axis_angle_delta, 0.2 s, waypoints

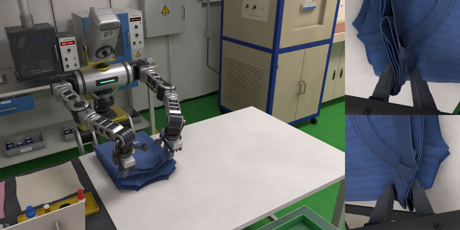R 556 -123 71, -32 -1 -95, 95 3 -32, 28. L 546 99 72, -32 -2 -95, -94 -5 32, 28. Base. Camera 1625 -477 854, -79 44 -43, 50 86 -3

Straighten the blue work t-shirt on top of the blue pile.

right position: 0.5 0.0 -0.1; rotation: 0.12 -0.99 -0.01 1.4
left position: 0.5 0.0 -0.1; rotation: 0.08 -1.00 0.00 1.4
base: 0.0 0.0 0.0
